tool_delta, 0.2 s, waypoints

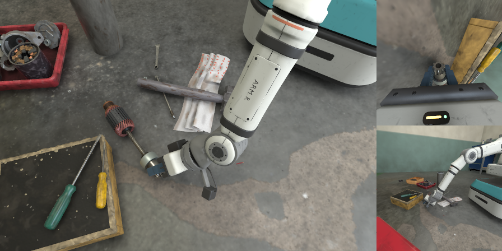R -85 612 193, -70 71 -1, -62 -62 -48, 29. Camera 646, -1 89 46, 100 1 0

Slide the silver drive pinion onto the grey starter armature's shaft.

R497499505500491499472
